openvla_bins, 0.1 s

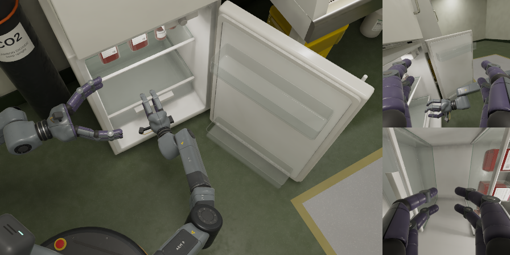R -183 -122 1686, -39 -77 51, -6 -53 -85, 37, tips 22 -28 176, 22 29 176, -22 28 176, -22 -28 176. L -257 -58 1206, 91 -34 24, 39 90 -19, 151, tips 22 88 176, 22 -88 176, -22 -88 176, -22 88 176. Camera 1839, -1 -43 -90

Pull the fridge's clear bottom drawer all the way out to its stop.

128 132 136 128 128 128 63 128 128 128 128 128 128 128 128 128 128 128 128 128 132 136 128 128 128 255 128 128 128 128 128 128 128 128 128 128 128 128
